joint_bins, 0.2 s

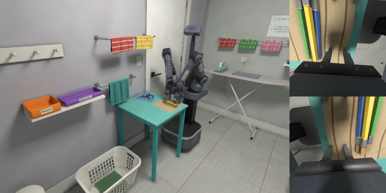R joints -36 48 -8 123 -32 22 -28, 322 -37 13, 0 0 -100, 100 -2 0, 35. L joints -22 43 -4 127 -45 23 -29, 330 98 13, 0 0 -100, -100 3 0, 36. Torso joints 443. Base. Camera 1764 925 796, -67 -62 -40, -68 73 1

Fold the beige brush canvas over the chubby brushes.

130 128 129 127 128 129 127 70 129 128 128 127 127 127 127 72 128 128 128 128
